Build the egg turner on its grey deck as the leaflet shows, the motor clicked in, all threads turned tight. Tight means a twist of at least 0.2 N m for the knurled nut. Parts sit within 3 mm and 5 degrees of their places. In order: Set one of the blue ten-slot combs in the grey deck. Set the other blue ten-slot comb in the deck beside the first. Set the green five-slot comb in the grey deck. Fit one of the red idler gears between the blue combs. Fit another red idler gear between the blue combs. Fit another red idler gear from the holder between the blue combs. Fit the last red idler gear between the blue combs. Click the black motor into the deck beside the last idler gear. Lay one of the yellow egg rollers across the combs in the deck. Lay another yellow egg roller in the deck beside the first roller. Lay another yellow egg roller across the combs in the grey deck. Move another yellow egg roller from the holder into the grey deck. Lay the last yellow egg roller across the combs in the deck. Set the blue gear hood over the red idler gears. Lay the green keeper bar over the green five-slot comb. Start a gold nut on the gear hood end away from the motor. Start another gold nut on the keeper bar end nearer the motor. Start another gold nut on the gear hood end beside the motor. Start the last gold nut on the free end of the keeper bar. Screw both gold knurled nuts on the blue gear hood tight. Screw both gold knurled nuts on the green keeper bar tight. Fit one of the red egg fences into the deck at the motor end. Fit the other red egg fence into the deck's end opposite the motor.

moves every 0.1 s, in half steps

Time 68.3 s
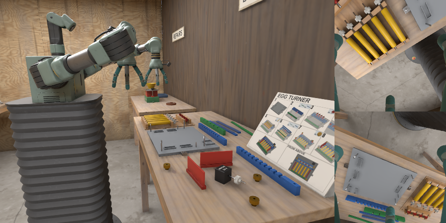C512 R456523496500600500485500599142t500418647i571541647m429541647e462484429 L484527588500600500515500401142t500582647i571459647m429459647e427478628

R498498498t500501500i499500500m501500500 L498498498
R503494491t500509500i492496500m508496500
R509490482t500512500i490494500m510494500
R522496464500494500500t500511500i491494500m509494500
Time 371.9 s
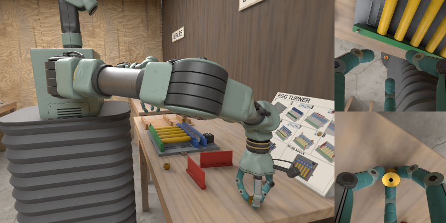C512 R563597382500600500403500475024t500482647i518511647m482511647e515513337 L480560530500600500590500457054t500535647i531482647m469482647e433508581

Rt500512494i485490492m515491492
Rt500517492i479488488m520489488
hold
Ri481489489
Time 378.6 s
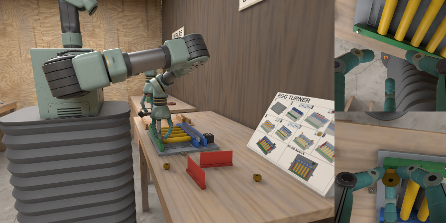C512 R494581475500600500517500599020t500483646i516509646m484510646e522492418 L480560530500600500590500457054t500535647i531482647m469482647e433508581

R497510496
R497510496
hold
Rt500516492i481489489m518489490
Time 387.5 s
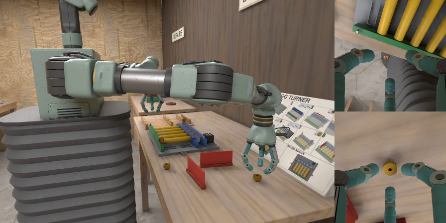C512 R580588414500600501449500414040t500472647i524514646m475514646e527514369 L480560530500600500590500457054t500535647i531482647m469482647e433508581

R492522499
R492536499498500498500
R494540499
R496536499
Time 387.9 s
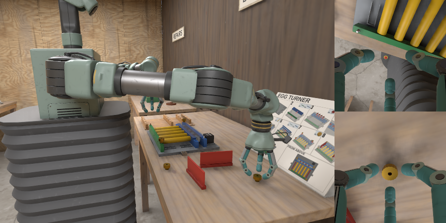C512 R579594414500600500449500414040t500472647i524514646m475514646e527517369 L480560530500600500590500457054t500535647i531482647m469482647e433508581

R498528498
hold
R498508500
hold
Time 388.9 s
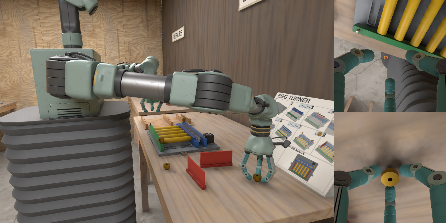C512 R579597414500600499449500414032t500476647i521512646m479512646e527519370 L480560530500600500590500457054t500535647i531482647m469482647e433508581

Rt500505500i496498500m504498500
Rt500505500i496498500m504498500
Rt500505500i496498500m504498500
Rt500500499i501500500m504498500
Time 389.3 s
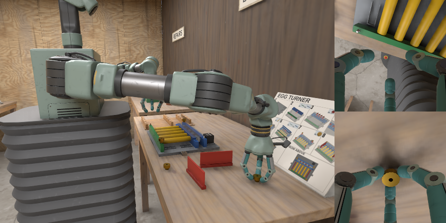C512 R579597414500600499449500414024t500481647i518511647m482511647e527519370 L480560530500600500590500457054t500535647i531482647m469482647e433508581

Rt500503498i496497498m503498498
Rt500509496i488493494m511493494
Rt500513495i484491492m513492492
hold
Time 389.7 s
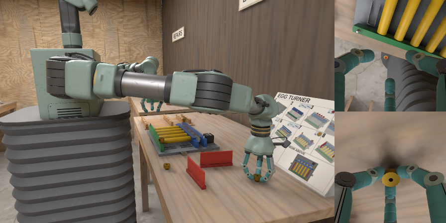C512 R579597414500600499449500414021t500482646i517510646m484510646e527519370 L480560530500600500590500457054t500535647i531482647m469482647e433508581

Rt500511495i486492493
hold
hold
R498486500
R498474502500498500500
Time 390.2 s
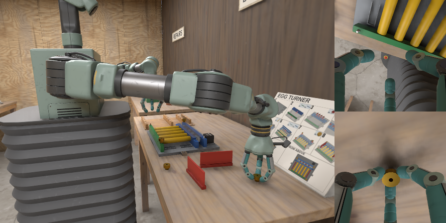C512 R579596414500600499449500414021t500483646i517510646m484510646e527519370 L480560530500600500590500457054t500535647i531482647m469482647e433508581

R498460513502490500500
R497452529500478500500
R494446558500450500500
R492444589500422500500
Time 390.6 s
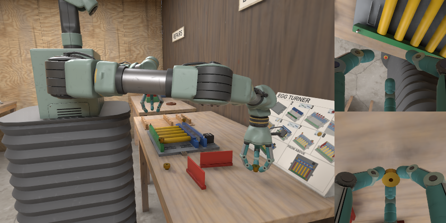C512 R578589419500600500464500407021t500483646i517510646m484510646e528515372 L480560530500600500590500457054t500535647i531482647m469482647e433508581

R488448612500398500500t500511495i485492492m513492493
R482452627500386500500i486492493m512492494
R473456633500380500500t500512494i484491491m514491492
R465458632500378500500t500514493i482490490m516490491
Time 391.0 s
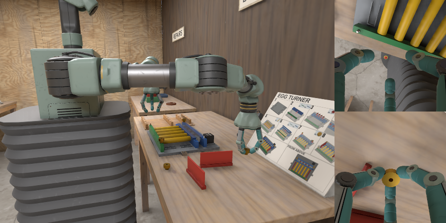C512 R576582440500600500525500403021t500483646i517510646m484509646e529509387 L480560530500600500590500457054t500535647i531482647m469482647e433508581

R452460629500378500500t500515492i480489488m518489489
R439458625500378500500m518489490
R426460617500378500500
R414462611500376502500i481488489
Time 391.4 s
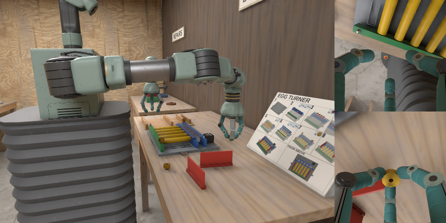C512 R567575460500600500581500441020t500483646i516510646m484510646e528504402 L480560530500600500590500457054t500535647i531482647m469482647e433508581

R405466606500376502500
R405472605500376502500
R407486606502378500500
R417504604502384500500e473506586
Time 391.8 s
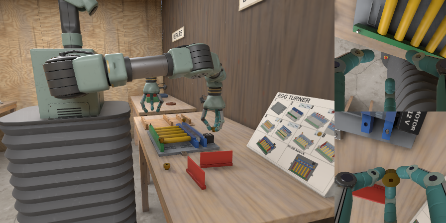C512 R552572478500600500600500506020t500483646i516510646m484510646e525500413 L480560530500600500590500457054t500535647i531482647m469482647e433508581

R436528587500406500500e473528576
R456546561500434502500e478538561
R477540533500464500500t500510496i486492493m512492494e487532539
hold
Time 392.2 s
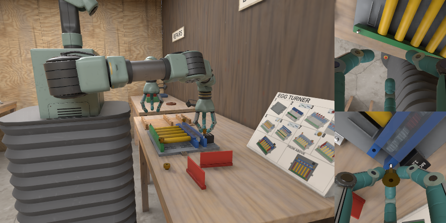C512 R545578488500600499591501542021t500483646i516510646m484510646e521504424 L480560530500600500590500457054t500535647i531482647m469482647e433508581

R496508503
Ri487492493
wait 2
R499502494
R499506494502500500500
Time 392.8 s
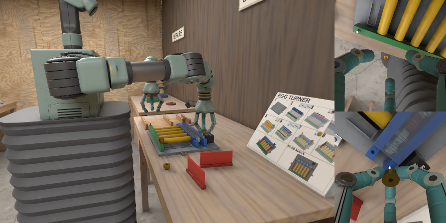C512 R545579488500600499590500543021t500482646i516510646m484509646e521505424 L480560530500600500590500457054t500535647i531482647m469482647e433508581

R499508494
R499508496
R499508496
R499508496
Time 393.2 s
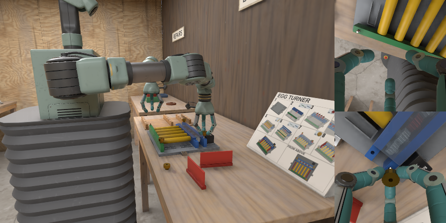C512 R545580488500600500590500543021t500482646i516510646m484509646e521506423 L480560530500600500590500457054t500535647i531482647m469482647e433508581

R499510496
R498510498
R498510498
R498508498
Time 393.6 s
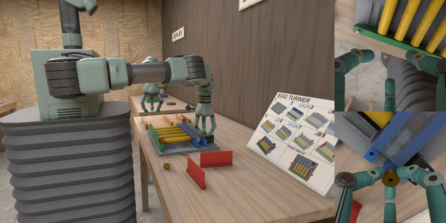C512 R545582488500600500590500543021t500482646i516510646m484509646e521507424 L480560530500600500590500457054t500535647i531482647m469482647e433508581

hold
hold
hold
R500500498500546500500
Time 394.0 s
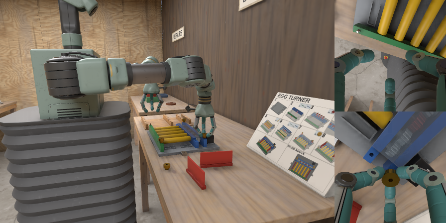C512 R545583488500600500591500542021t500482646i516510646m484509646e521508424 L480560530500600500590500457054t500535647i531482647m469482647e433508581

R498500498500592500500
R498500498500630500500t500512495i486491493m514493493
R498500498500644500500t500514493i484491491m516491491
R500500498500648500500t500515493i482490490m517490490
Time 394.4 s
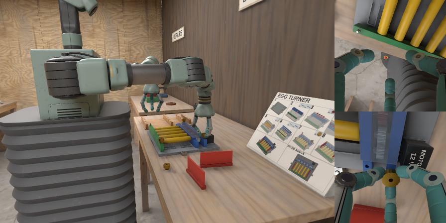C512 R545583488500600500597500476021t500483646i517509646m484510646e521508424 L480560530500600500590500457054t500535647i531482647m469482647e433508581

R499500496500650500500t500515492i481489489m518488489e501518496 Le502500502
R499500496500650500500
R499500496500650500500i480490489
R499500496500650500500
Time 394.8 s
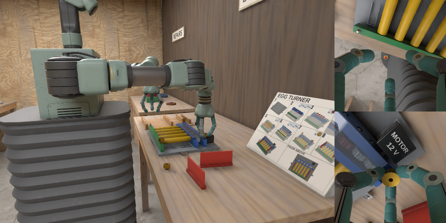C512 R545583488500600500547500412020t500483646i517508646m485510645e521511423 L480560530500600500590500457054t500535647i531482647m469482647e433508581

R499500496500650498500
R499500496500652498500
R497500496500652500500
R497500496500650500500i480491489m516489490e499522496
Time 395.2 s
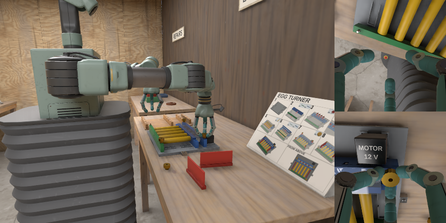C512 R545583488500600500466500406020t500482646i517509646m485509646e522513423 L480560530500600500590500457054t500535647i531482647m469482647e433508581

R497500496500650500500
R497500496500650500500
R497500496500650500500
R497500496500650500500
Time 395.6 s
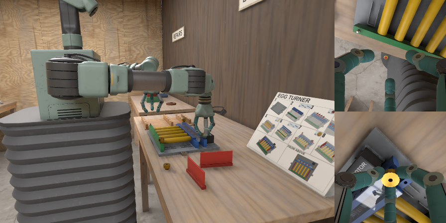C512 R545583488500600500408500462020t500482646i516509646m484509646e522516422 L480560530500600500590500457054t500535647i531482647m469482647e433509581

R497500496500650500500
R497500496500650500500
R497500496500650500500e494530501
R497500496500650500500
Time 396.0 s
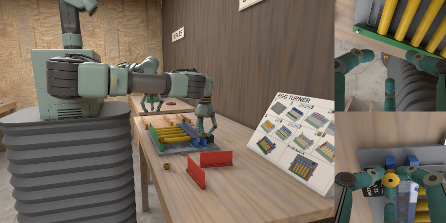C512 R545583488500600500410500543020t500482646i516509646m484509646e521519422 L480560530500600500590500457054t500535647i531482647m469482647e433509581

R497498496500652500500
R498500498500650500500
R496500499502650500500
R498498498502650500500e498516500
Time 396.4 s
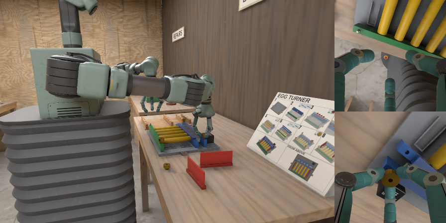C512 R545583488500600500471500596020t500483646i516509646m484509646e520523422 L480560530500600500590500457054t500535647i531482647m469482647e433508581

R498498498502650500500
R498498498500650500500
R498498498500642500500
R498498498500604500500
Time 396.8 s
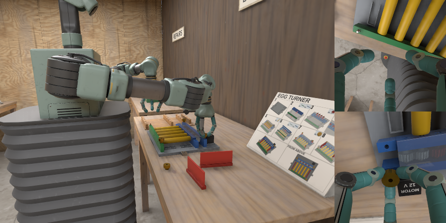C512 R545583488500600500550500587020t500483646i516509646m484509646e520526422 L480560530500600500590500457054t500535647i531482647m469482647e433508581

Rt500513494i485491492m515491492
R498498498500524500500t500511495i488493494m512492494
hold
hold
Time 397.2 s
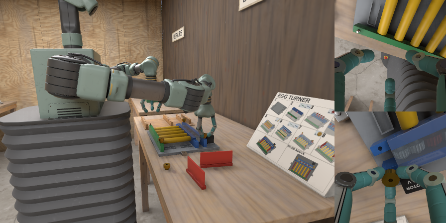C512 R545583488500600500564500577021t500482646i516509646m484509646e520527423 L480560530500600500590500457054t500535647i531482647m469482647e433508581

hold
Rt500506498i493496497m506496497
Rt500501500i499500500m501500500
Rt500499500i501501500m499501500
Rt500497500i502501500m498501500
Rt500496500i503502500m497502500
Ri503502500
R499500496i502501500m498501500
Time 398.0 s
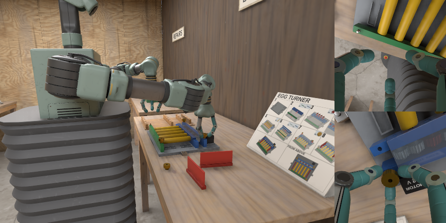C512 R545583488500600500564500577029t500478647i519511646m480512646e520527423 L480560530500600500590500457054t500535647i531482647m469482647e433508581

Rt500498500i502501500
Rt500498500m499501500
Rt500498500m499501500
hold
Rt500499500
hold
Ri501500500
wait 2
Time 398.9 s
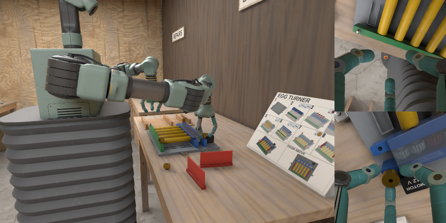C512 R545583488500600500564500577034t500475647i522512646m478513646e520527423 L480560530500600500590500457054t500535647i531482647m469482647e433508581

R498480498 L501488486500498500500t500494500i495503500m504503500
R497462494 L505480469500492500500
R491444475502498500500 L511484439500472500500m504503500
R485440448502496500500 L519500411500448500500i499501500m501501500
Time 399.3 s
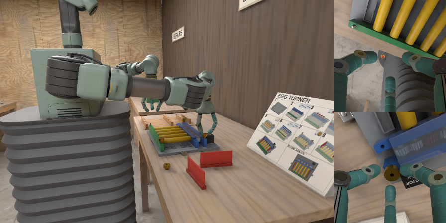C512 R544578487500600500564500577034t500475647i522512646m478513646e521525421 L481558525500600500593500464044t500529647i526485647m473485647e437508580

R479444416500494500500 L524518388500424500500t500490497i488507496m511507496
R470454392500492500500 L528530373500410500500t500499500i498501500m502501500
R465464376500490500500 L526536365500402500500t500493498i491505497m509505497
R462470371500490502500 L526538363500400500500t500505501i504498502m497498502
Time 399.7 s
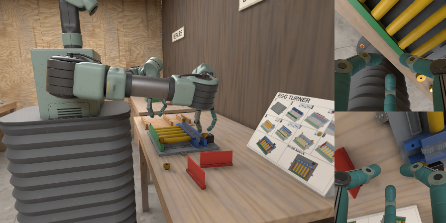C512 R540570470501600501560499580034t500475647i522512646m478513646e526522404 L486562505500600500599500512030t500523646i520489645m480488645e458514571

R462474369498490502500 L528540363500398500500
R462476369498490502500 L528540363500398500500
R460476369498490500500 L528540363500398500500e608560379
R460474369500488500500 L526540363500400500500i501499500e596546377
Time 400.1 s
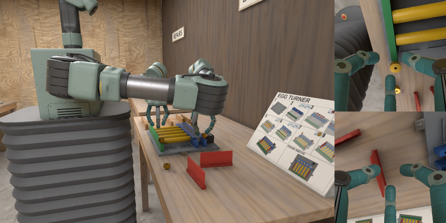C512 R534566449500600500555499583034t500475647i522512646m478513646e528521383 L491569483499600500577501563039t500528646i524486647m476486647e478526552

R460474369500488500500 L526540365500400498500e583534375
R462474369500488502500 L526540365500400498500e575520375
R462476371498490502500 L529540367500398498500e565518375
R462476371498490502500 L529542367500400500500e555520374
